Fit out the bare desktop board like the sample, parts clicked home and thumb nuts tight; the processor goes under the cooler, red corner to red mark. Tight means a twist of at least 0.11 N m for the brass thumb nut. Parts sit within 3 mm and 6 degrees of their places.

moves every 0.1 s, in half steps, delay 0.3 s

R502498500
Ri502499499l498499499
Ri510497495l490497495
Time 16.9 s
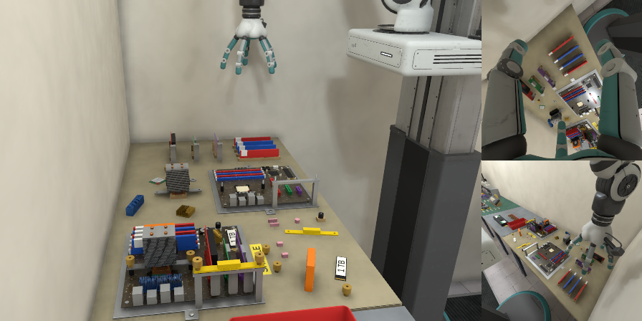C522 R509555598500600500518500402158t500410647i585472647m553573647r447573647l415472647e571418566

Ri519494490l481494490
Ri518494489l482494489
Ri517495487l483495487
hold
Ri509497492l491497492
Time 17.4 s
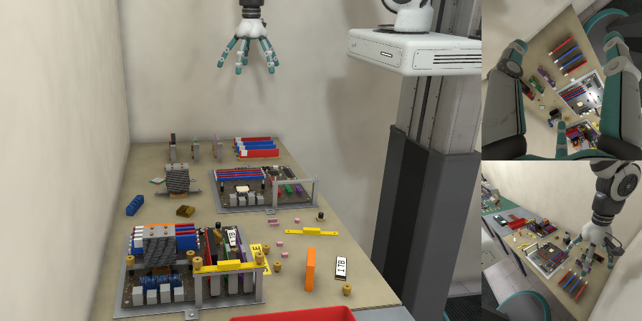C522 R509555598500600500518500402158t500410647i603466638m553573647r447573647l397466638e571418566

hold
Ri504499496l496499496
R502488500500498500500i502499498l498499498
R502472498500496500500
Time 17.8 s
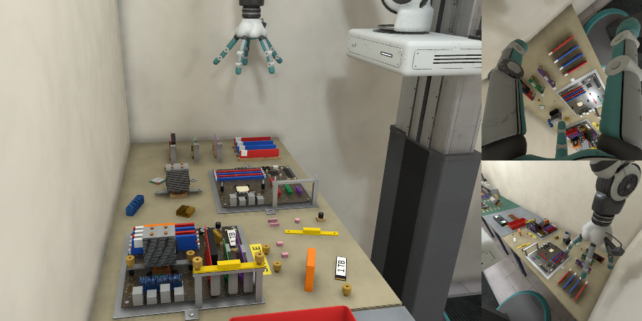C522 R509555598500600500518500402158t500410647i611464631m553573647r447573647l389464631e571418566

R502458488500492500500
R499450474500488500500
R496456458500484502500
R496470440500480500500
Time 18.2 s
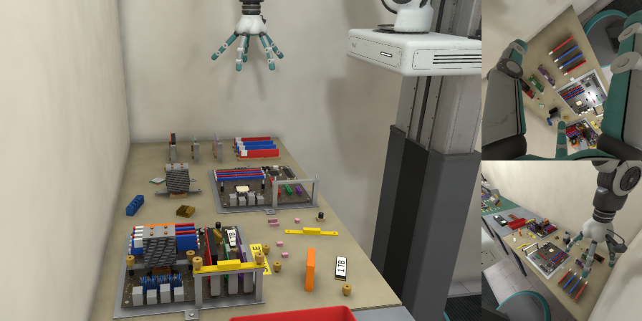C522 R509550597500600500521500402158t500410647i613463629m553573647r447573647l387463629e574416564

R493486430500480500500
R491498426498480500500
R494506438498484500500
R496512456500490500500
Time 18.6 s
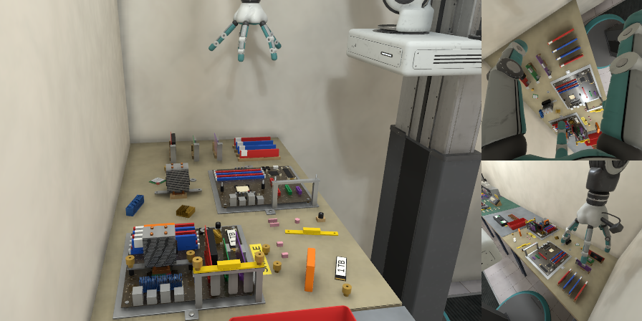C522 R508543585500600501535501406158t500410647i613463629m553573647r447573647l387463629e579413558

R499510478
R500504494
hold
hold
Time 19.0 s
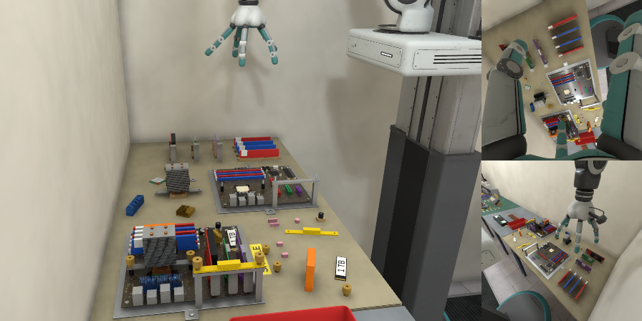C522 R506545574500600501543501410158t500410647i613463629m553573647r447573647l387463629e578413555

hold
hold
hold
R504496502
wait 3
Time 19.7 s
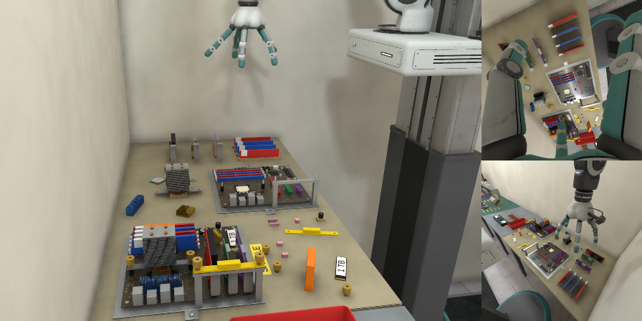C522 R506545574500600500543500409158t500410647i613463629m553573647r447573647l387463629e578413555

R492484494t500502500m499498500r501498500
R477470487500504500500t500506500m497496500r503496500
R453468474500510500500t500509500m495493500r505493500
R430474461498514500500t500510500m494492500r506492500
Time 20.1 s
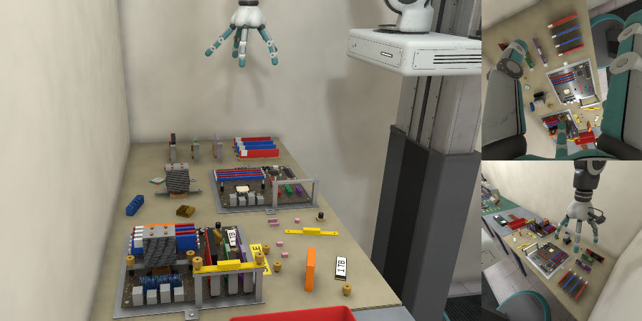C522 R506544574500600500542500409158t500411647i613463629m552572647r448572647l387463629e579413555

R412482449498516500500t500509500m494492500r506492500
R402488444500520500500t500507500m494492500r506492500
R398494442500524500500t500505500m494492500r506492500
R398498442500524502500t500505500m494491500r506491500
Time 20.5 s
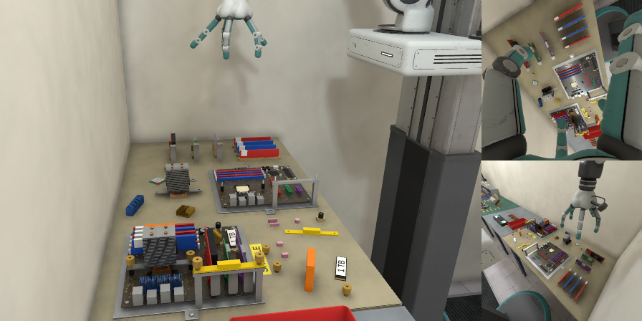C522 R491538566500600500533500406138t500423647i613463629m545562647r455562647l387463629e572415553

R400502444498526502500t500506500m494491500r506491500
R402510444498528502500t500507500m494491500r506491500
R408530447500530502500t500508500m493491500r507491500
R416554453500530502500t500508500m493491500r507491500
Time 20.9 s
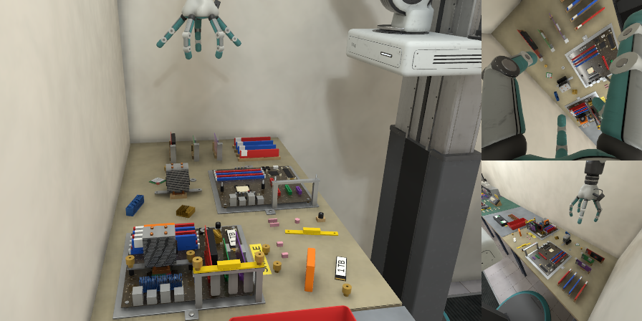C522 R467538553501600500515500401117t500430647i613463629m538552647r462552647l387463629e556425549

R430576461498528502500t500508500m493491500r507491500
R443592468498528502500t500508500m493491499r507491499
R457604476498530502500t500508499m493491494r507491494
R467610483500530502500t500509500m493491491r507491491
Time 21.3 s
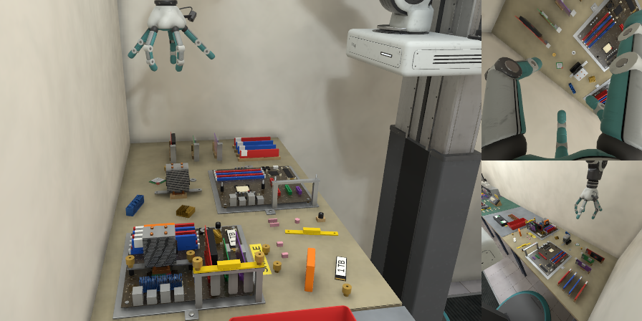C522 R448549542501600500492500400092t500440647i613463629m530541647r470541647l387463629e539441545

R475614487500526502500t500510500m494491489r506491489
R482616491500526502500t500511497m497496494r503496494
R488616494500524502500t500511493m498496495r502496495
R492616496498522502500t500511489
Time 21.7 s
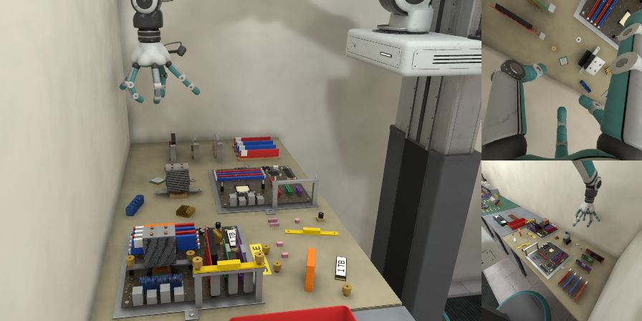C522 R440573537501600500470500405064t500452647i613463629m521529638r479529638l387463629e528460542

R496610498498520502500t500509491m500500499r500500499
R498600500500516502500t500510496i498501502m496494496r504494496l502501502
R500578500500510502500t500497503i499500500m499500499r501500499l501500500
R502552500500506502500t500498499
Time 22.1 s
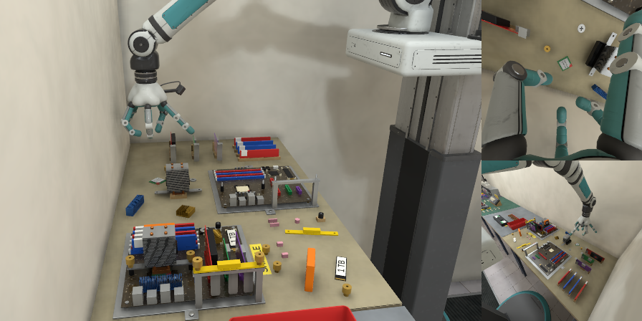C522 R437599535501600499454500411049t500466636i613463629m519526633r481526633l387463629e522480541

R502524502t500502496i500500499m499499499r501499499l500500499
Rt500502497i501500499m501501501r499501501l499500499
Rt500501498i501500500l499500500
Rt500499499i500500501l500500501
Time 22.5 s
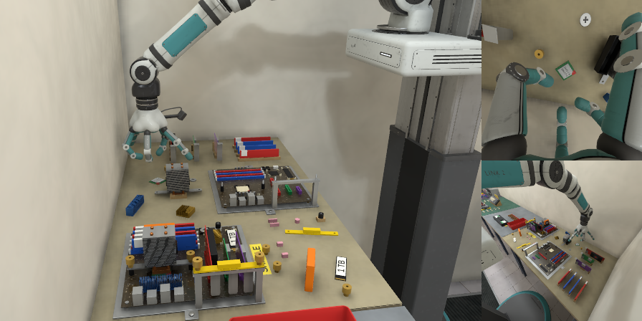C522 R437612535500600500449500414046t500468635i612463629m518525632r482525632l388463629e521491541

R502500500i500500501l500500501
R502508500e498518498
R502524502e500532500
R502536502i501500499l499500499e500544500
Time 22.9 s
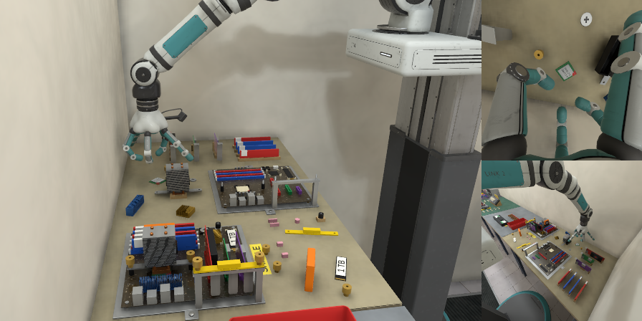C522 R437612535500600500449500414047t500469633i613463629m518525633r482525633l387463629e521491541

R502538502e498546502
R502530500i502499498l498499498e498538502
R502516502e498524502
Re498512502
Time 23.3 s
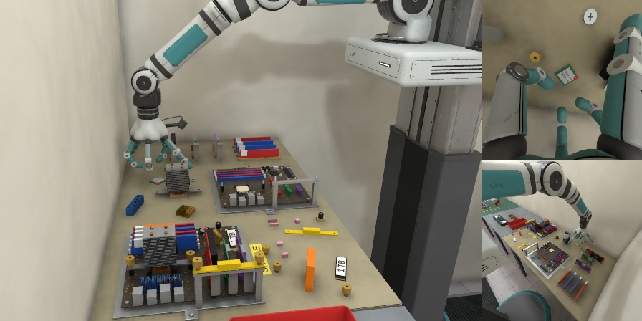C522 R437620535500600500449500414047t500468633i611464631m518525633r482525633l389464631e521498541

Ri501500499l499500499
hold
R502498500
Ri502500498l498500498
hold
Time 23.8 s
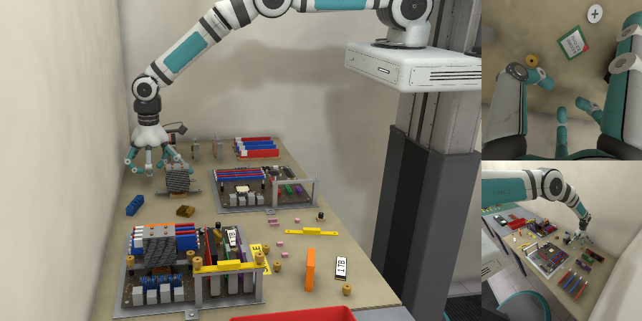C522 R437622535500600500449500414047t500468633i611464631m518525633r482525633l389464631e520501541

hold
Ri503499497l497499497
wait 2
R502476502i502499498l498499498
R504450502500502500500
R510428502500510500500i501499499l499499499
R518422503500524500500
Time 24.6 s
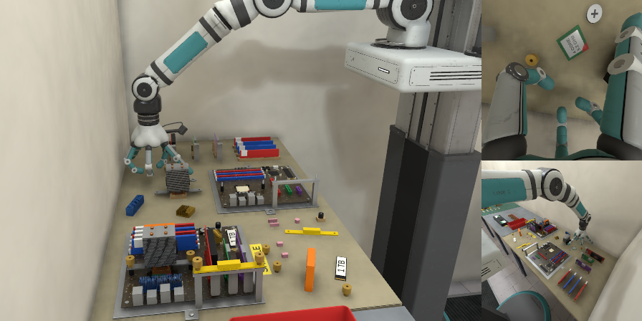C522 R437620535500600500449500414047t500468633i612464630m518525633r482525633l388464630e521499541

R520436503500554500500
R520460503498584498500
R520474503498598498500
R522478505500602498500
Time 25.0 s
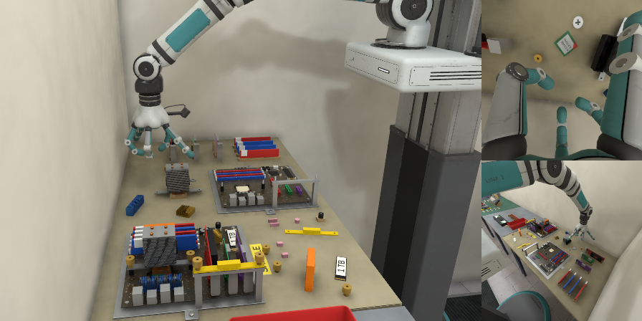C522 R440605535499600500431499427047t500468633i613463629m518525633r482525633l387463629e523483541

R524484505500602498500
R524488503500602500500
R524492503500602500500
R526494503500602500500
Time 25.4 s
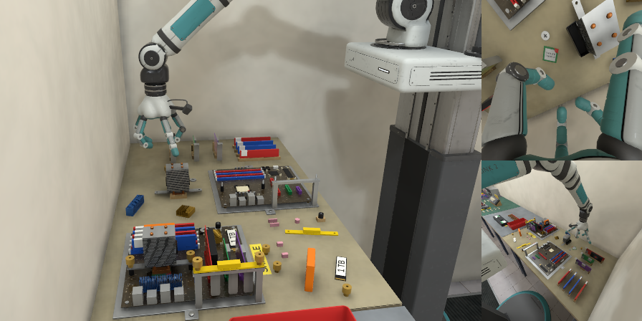C522 R444601536500600500400500496047t500468633i613463629m518525633r482525633l387463629e525476542

R524498505498602500500
R526502505498600498500
R526504505500602498500
R526508503500602500500
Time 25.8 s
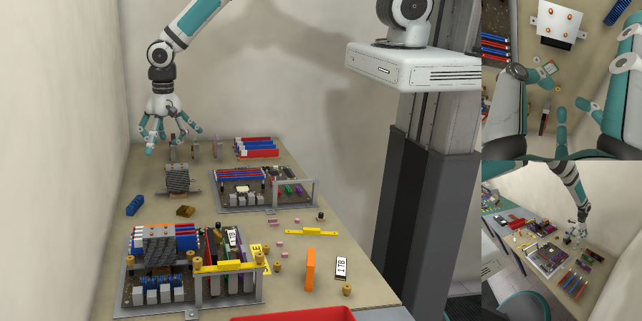C522 R449600537500600500426500568047t500468633i613463629m518525633r482525633l387463629e527471542

R524514503500600500500
R522518503500596500500
R520522503500586500500
R516526503500570500500
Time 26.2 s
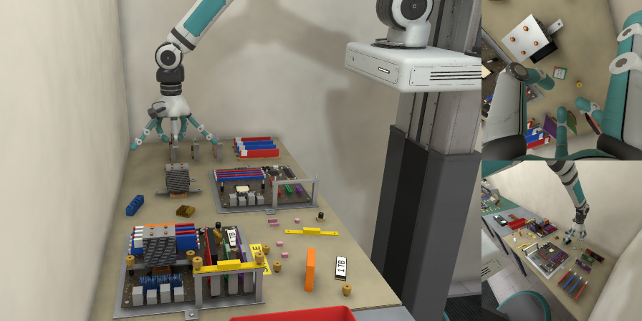C522 R455602537500600500495500600047t500468633i613463629m518525633r482525633l387463629e528469542

R516550503500542500500
R518572501
R512570502500502500500
R506552502
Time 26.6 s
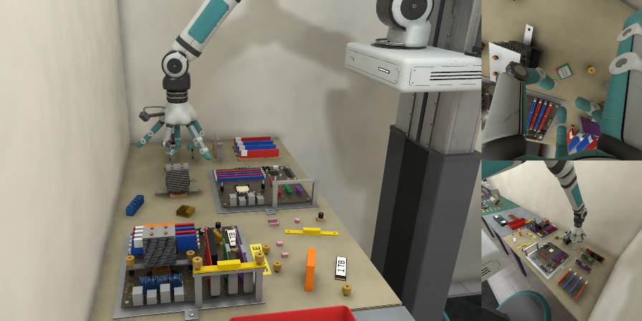C522 R458610538500600500545500589047t500468633i613463629m518525633r482525633l387463629e527472542

R502528502
hold
hold
hold
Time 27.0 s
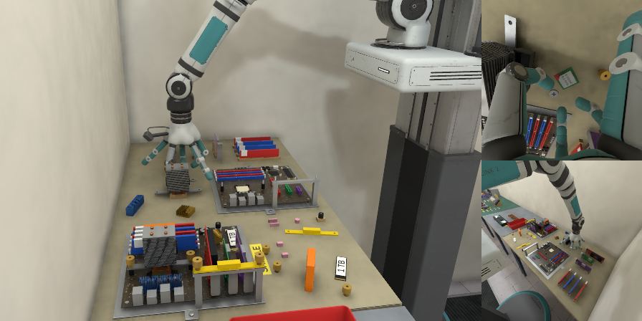C522 R460622538500600500546500589047t500468633i613463629m518525633r482525633l387463629e524480542

hold
R496504504
R490508506
R488514506
R490516506
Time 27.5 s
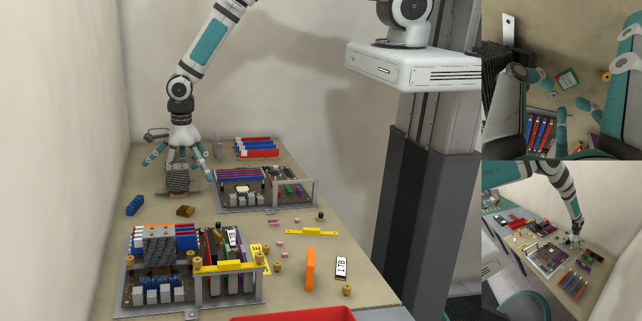C522 R459623538500600500546500589047t500468633i613463629m518525633r482525633l387463629e524481542

R494520506
R496518504
R500516502
R500512502
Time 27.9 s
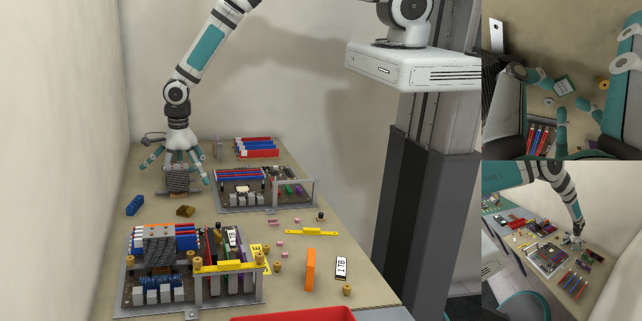C522 R457627539500600500546500589047t500468633i613463629m518525633r482525633l387463629e522486543

R500506500
R502502500
hold
hold
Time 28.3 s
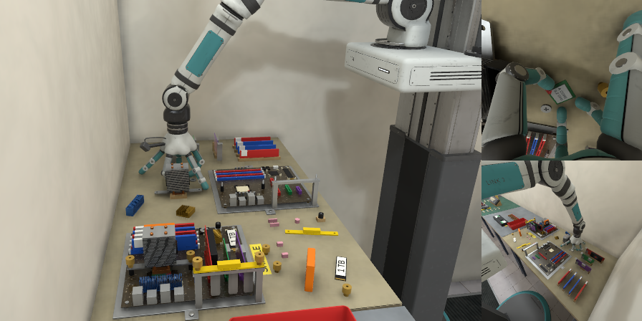C522 R456630539500600500546500589047t500468633i613463629m518525633r482525633l387463629e522489543

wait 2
Rt500501500m499499500r501499500
Rt500504500m497496500r503496500
hold
Rm497496500r503496500
Rt500503500m497496500r503496500
Rt500506500m497496500r503496500
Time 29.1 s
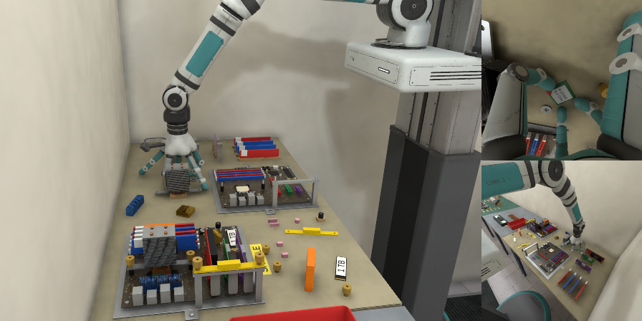C522 R456630539500600500546500589040t500471632i613463629m516523632r484523632l387463629e522489543

Rt500502499m499499499r500499499
Rt500504497i497501502m498497497r501497497l503501502
Ri494502505l506502505
Ri494502505l506502505
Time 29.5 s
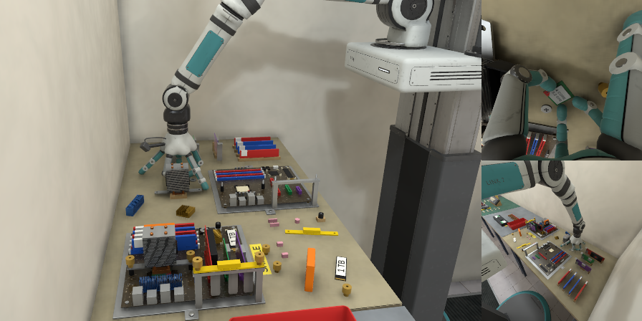C522 R456630539500600500546500589037t500472634i613463629m515522634r485521634l387463629e522489543

Ri494502505l506502505
Ri494502505l506502505
hold
Ri494502505l506502505
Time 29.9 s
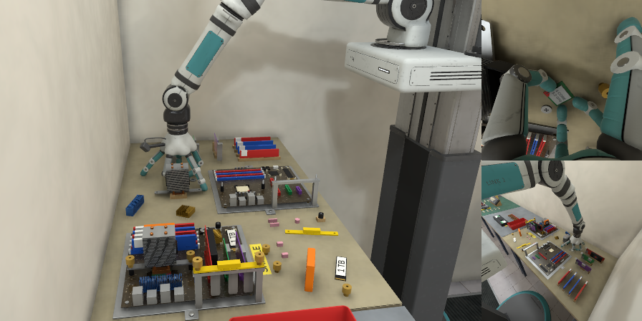C522 R456630539500600500546500589038t500472633i607465634m515522633r485521632l393465634e522489543

hold
R502498502500500500500
hold
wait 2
Ri498501502m499497499r501497499l502501502
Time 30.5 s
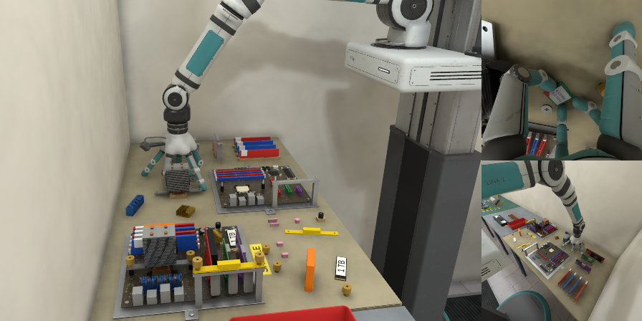C522 R456629539500600499546501589038t500472633i605466636m515522633r485521632l395466636e522488543

Rt500501499i499500501m499499499r500499499l501500501
Rt500499500i499500500m500501500r500501500l501500500
Ri501500499l499500499
Rt500499500i500501500m501501500r499501500l501500500
Rt500498500i499501501m501501500r499501500
Rt500497500m502502500r498502500
Rt500497500m502503500r498503500l503501503
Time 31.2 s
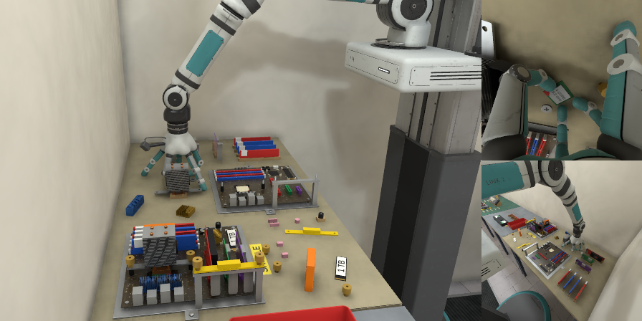C522 R456630539500600499546501589039t500471633i606465635m516522633r485522632l394465635e522488543

Rl502501502
Ri498501502l504502503
Rl501501501
R502500502500502500500l502501502
R502502502500504500500
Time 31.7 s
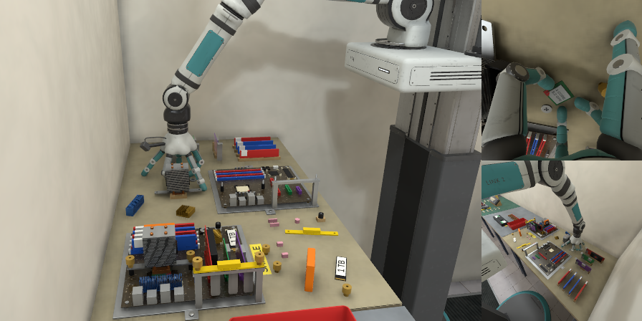C522 R456629539500600499546501589046t500468633i606466636m518525633r483525632l395465636e522488543

R504500502i498500501l499500499
R506500500
R506502500i500501500l500499500
R504504500500502500500i500501500l501500500
